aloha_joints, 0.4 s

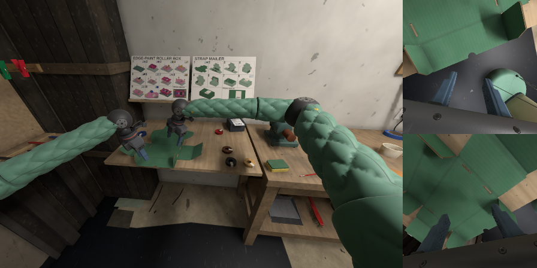R joints 95 28 -95 99 -90 69 -61, 806 55 112, 15 26 -95, -71 -64 -29, 72. L joints 66 52 -60 118 84 -94 14, 697 202 100, 6 -21 -98, -74 -67 10, 46. Torso joints 638. Base. Head -8 31. Camera 153 -10 540, 84 -12 -52, -14 -99 0
[1.156, 0.900, -1.053, 2.052, 1.467, -1.636, 0.246, 0.42, 1.655, 0.482, -1.659, 1.724, -1.573, 1.206, -1.071, 0.66, 0.638, 0.000, 0.000, 0.000, -0.141, 0.540]

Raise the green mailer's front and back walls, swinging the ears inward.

[1.168, 0.857, -1.114, 2.132, 1.308, -1.632, 0.076, 0.35, 1.673, 0.456, -1.678, 1.636, -1.552, 1.281, -0.860, 0.70, 0.638, 0.000, 0.000, 0.000, -0.138, 0.540]
